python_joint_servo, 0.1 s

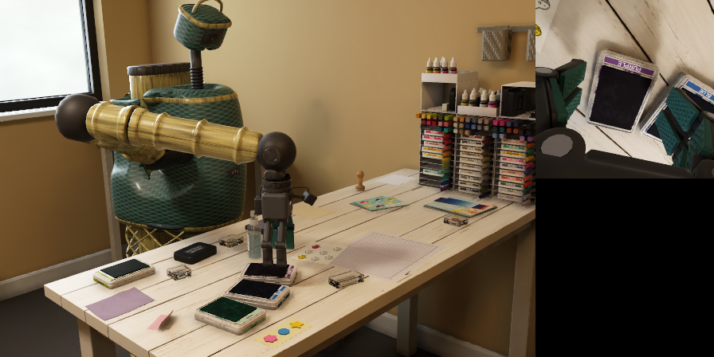R joints 129 59 46 93 -71 -81 -2, 754 -486 63, 0 1 -100, 44 -90 -1, 91. Torso joints 412. Base. Camera 1506 -1471 542, -60 76 -24, 79 61 -3
arm.servo_j([2.259, 1.034, 0.798, 1.625, -1.236, -1.406, -0.030])
arm.gripper.move(0.091)
torso.move(0.412)
base.move(0.000, 0.000, 0.000)

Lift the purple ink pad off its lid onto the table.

arm.servo_j([2.253, 1.034, 0.793, 1.629, -1.239, -1.395, -0.029])
